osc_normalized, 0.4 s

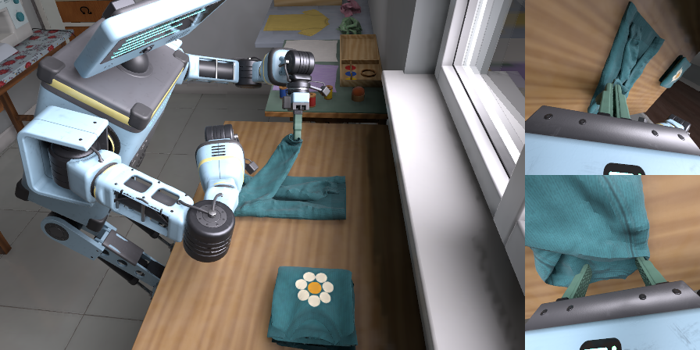R 340 -51 15, -1 -2 -100, 0 -100 2, 76. L 527 115 130, 0 -53 -85, 22 -82 52, 2. Base. Camera 605 -885 798, -15 76 -63, 99 14 -6

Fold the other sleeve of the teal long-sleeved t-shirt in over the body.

[0.000, 0.000, 0.000, 0.000, 0.000, 0.000, -0.39, 0.120, -0.219, 0.092, 0.163, 0.143, 0.294, 1.00, 0.000, 0.000, 0.000]
